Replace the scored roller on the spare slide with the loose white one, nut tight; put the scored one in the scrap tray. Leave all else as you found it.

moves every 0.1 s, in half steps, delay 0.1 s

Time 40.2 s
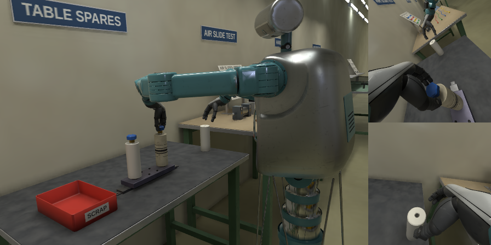C511 R535571644459590483462500593080t515499624i521594625m504594625e636546628 L472563560500600500456500410046t515484624i521423625m504423625e485515474

L500500500501604502500
L500500500500582500500i500505500m500505500
L500500500498542501500t500496500i500505500m500505500
Lt499500500i500501500m501500500
L500498500497502502500t500489498i500506498m501502499
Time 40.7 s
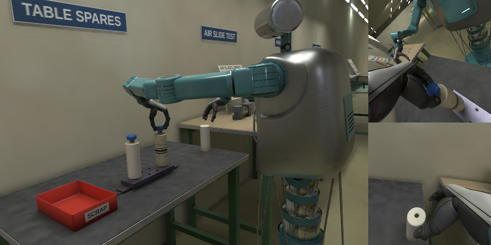C511 R535571644459590483462500593080t515499624i521594625m504594625e636545628 L473563560500600501415501448034t516479624i521429626m504430625e489516492

Lt502475493i500515496m501506498
Lt503463486i499524492m500511496
L500498500500494500500i499522493
L501498502501458502500i499523492m500511497
L500498503500420503500t503469490i499520494m500509498e474500396
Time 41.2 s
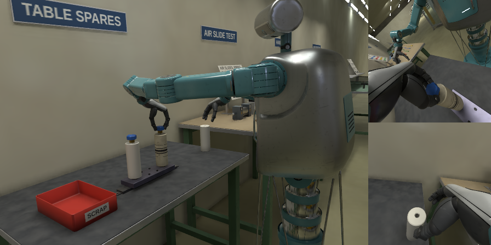C511 R535571644459590483462500593080t515499624i521594625m504594625e636545628 L473563560500600500421500439030t516476624i521432625m504431624e488516488

L501498502500400500500t502472491i499518495m500508498
L500500503502396499500t502477493i499515496m500507498
L500500503502400499500t501483496i499511498m500505499e493472427
L498500501502408499500t501487497i499508498m500503499
L500500500502414499500t501491498i499506499m500502500
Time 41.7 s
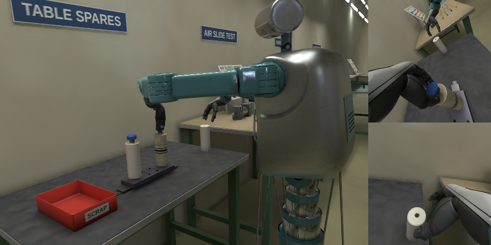C511 R536571644459590483462500593080t515499624i521594625m504594625e637545628 L473563560500600500498500400031t515477624i521431625m504431625e484511466

L500500500502414499500t501492499i500505499m501501500e500494487
R500500500 L500500500500412500500t501491498m501502499e500510503
L498500501500408500500t501486497i500509498m500504499
L498500501499398498500t502486497
L498500501499388498500t502484496i499512497m500506498
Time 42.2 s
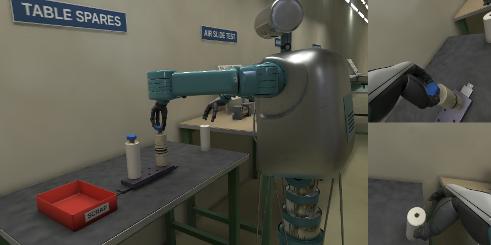C511 R536571644459590483462500593080t515499624i521594625m504594625e637545628 L473563560500600500572500430031t515476624i522431626m504430625e485511469

L498500501500384500500e511498588
L498500501500402500500t501490498i499507498m500503499
L500500500498444501500t500498500i500501500m500500501
L502500499497498500500t500501500i500499500m500499500
L502500499499556498500t501501500i500498500m500498500
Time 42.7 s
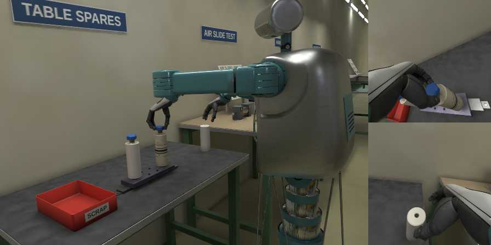C511 R536571644459590483462500593080t515499624i521594625m504594625e637545628 L472563561500600500599501484033t514478624i521430626m504429625e486511483

L502502499499596498500t500502500i500498500m500497500e487496419
L502502496500612500500t500502500i500497500m500497500
L500500497500612500500t500506500i500494500m500495500
L499500498500602500500t500505500e498494453
L499500498502592499500t500503500
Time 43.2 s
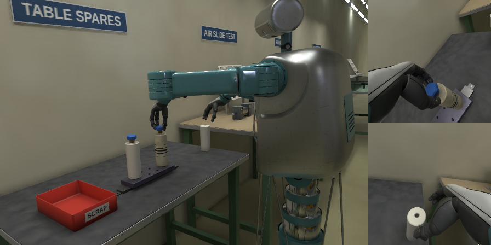C511 R536571644459590483462500593080t515499624i521594625m504594625e637545628 L473563560500600499548499412044t515483624i521424626m504424625e485511466

L499498498502586499500
L499498498502584499500
L498500501502586499500
L498500501500594500500e504542553
L500500500500604500500t500497500i500503500m500502500
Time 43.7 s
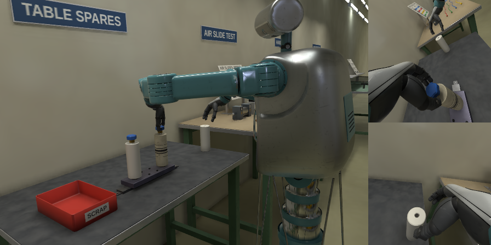C511 R536571644459590483462500593080t515499624i521594625m504594625e637545628 L472563560500600500470500405046t515484624i521423626m504423625e485516470

L500502500500606500500t500494500i500508500m500508500
L500500500501604502500i500505500m500510500
L502500499500576500500t500495500i500506500m500505500
L502500499498534501500t500499500i500505500m500504500
L500500500t500487497i499508498m500503498
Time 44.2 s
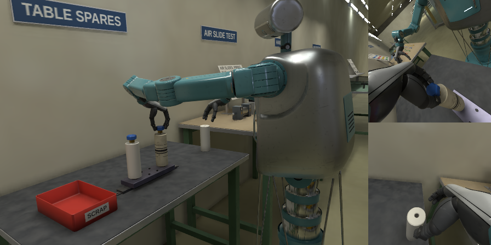C511 R536571644459590483462500593080t515499624i521594625m504594625e636545628 L473563560501600501415501448034t516480625i521430626m504431625e489518492

Lt502470490i499518494m501509496
L498500501498500501500t504458483i499526490m501513495
Lt503461484i499524491
L500498500t502464486
hold
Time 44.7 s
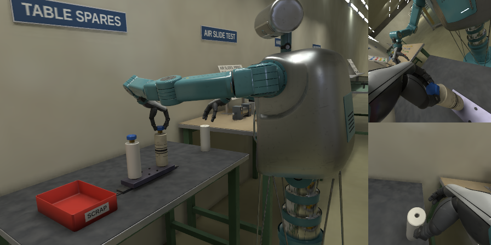C511 R535571644459590483462500593080t515499624i521594625m504594625e637545628 L473563560500600500414500448030t516476624i521432625m504431625e490518493

Lt502468489i499521493m500512496
L501498502500488500500t501476492i499516495m500509497
L500500503500452500500t500483495i500511497m500506498
L500500503500418500500t500485497i500509498m501505499e474506400
L500498500500400500500i499510498
L500500500500396500500t500479495i499512497m501507498
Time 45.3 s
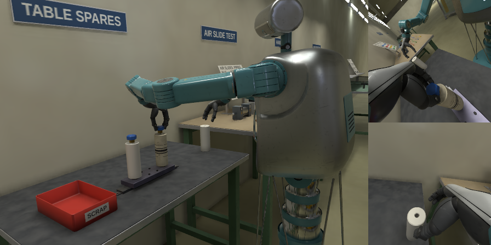C511 R536571644459590483462500593080t515499624i521594625m504594625e637545628 L473563560499600500442499419031t515478624i522432625m504431625e485518476

L498500501502400499500i499513496
L498500501503408500500i499512497
L500500500502412499500t502480495
L500500500502412499500
L500500500502408499500
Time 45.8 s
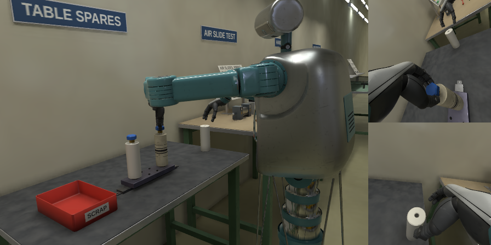C511 R536571644459590483462500593080t515499624i521594625m504594625e637545628 L473563560500600500524500403031t514477624i522432625m504431625e485514465

L500500500500402500500
L498500501499396498500
L498500501500394500500
L499500498500394500500
L499500498499392498500e518500593
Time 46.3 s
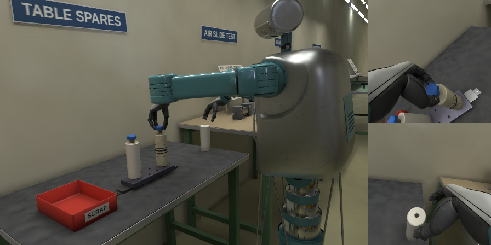C511 R536571644459590483462500593080t515499624i521594625m504594625e637545628 L472563561500600501591501458031t514477624i522432625m504431625e486515479

L500498500497402500500
L502494499497428500500
L502494499500458500500e513488538
L502496499500482500500
Lt503482496i499511497m500507498
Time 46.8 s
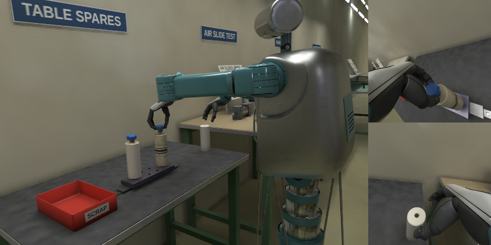C511 R535571644459590483462500593080t515499624i521594625m504594625e636545628 L472562560500600501598500522031t515477624i522432625m504431625e489513493

Lt502487497i499509498m500506498
hold
hold
L504484489500502500500t501485496e496480488
L507466474500506500500i499510497e490454472
